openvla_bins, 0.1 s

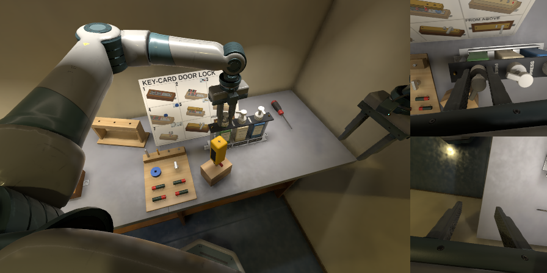R 464 31 539, 0 62 78, -26 -76 60, 68. L 79 -62 693, 0 62 78, 94 -26 21, 33. Base. Camera 662, 0 -62 -78

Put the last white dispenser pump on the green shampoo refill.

128 128 128 128 128 128 135 128 128 128 128 137 140 48 128 128 128
